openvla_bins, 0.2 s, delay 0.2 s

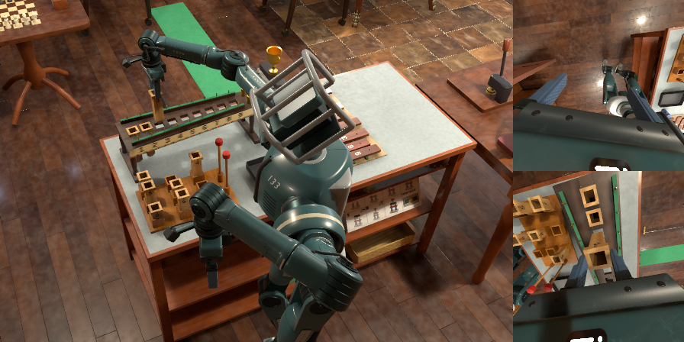R -366 -289 2030, -2 71 71, -45 -64 62, 41. L -102 208 1288, -2 70 71, -9 -71 70, 110. Base. Camera 1577, 2 -70 -71

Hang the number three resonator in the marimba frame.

127 132 131 130 127 128 72 128 128 128 128 128 128 255 128 128 128
